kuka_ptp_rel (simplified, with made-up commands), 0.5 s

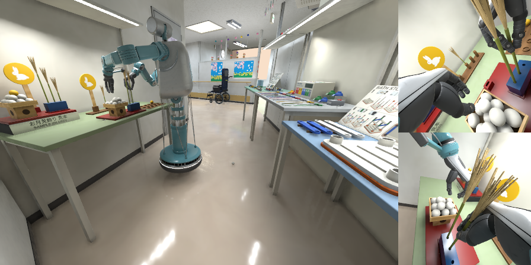R joints 52 3 -67 115 24 -89 64, 370 129 945, -13 28 -95, 91 42 0, 0, tips 15 38 124, 21 51 126, 4 52 124. L joints 63 72 -65 119 74 -51 6, 457 266 937, 0 0 -100, -77 64 0, 24, tips 15 -28 124, 21 -66 125, 4 -66 125. Torso joints 306. Base. Camera -214 1410 1036, 0 -93 -37, -100 0 -1

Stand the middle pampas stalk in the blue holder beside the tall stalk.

R: PTP_REL {A1 -2.70, A2 0.60, A3 -2.00, A4 -4.97, A5 -1.39, A6 4.67, A7 -1.45}
L: GRIP(24.2)
